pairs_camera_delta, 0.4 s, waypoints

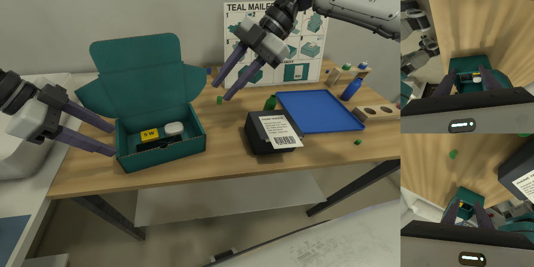R 61 -122 458, -58 66 49, 52 75 -40, 45. L -228 14 414, 47 43 77, -37 -69 62, 70. Base. Head -17 49. Camera 402, 0 -66 -75

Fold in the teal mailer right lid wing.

R: position x=-6 y=-40 z=+36 rotation rx=-13.2 ry=+9.1 rz=+24.1 | L: position x=-1 y=+4 z=+4 rotation rx=+0.1 ry=-0.5 rz=+0.7 | base forward=+0 left=+0 turn_left=+0.0
